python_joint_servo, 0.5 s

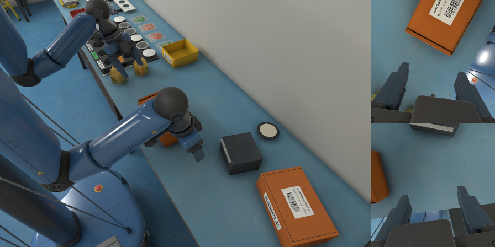R joints 13 -3 127 4 -109 -14, 432 -281 985, 26 2 -97, 5 -100 0, 70. L joints -4 -6 131 16 -108 -59, 415 132 1001, 24 -28 -93, -93 -35 -14, 70. Torso joints 758. Base. Camera 218 -615 1578, 32 55 -77, 87 -50 0
right.servo_j([0.230, -0.060, 2.213, 0.078, -1.898, -0.244])
right.gripper.move(0.070)
left.servo_j([-0.076, -0.104, 2.285, 0.273, -1.891, -1.031])
left.gripper.move(0.070)
torso.move(0.758)
base.move(0.000, 0.000, 0.000)

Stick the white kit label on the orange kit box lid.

right.servo_j([0.230, -0.063, 2.217, 0.078, -1.901, -0.243])
left.servo_j([-0.074, -0.107, 2.287, 0.272, -1.892, -1.034])
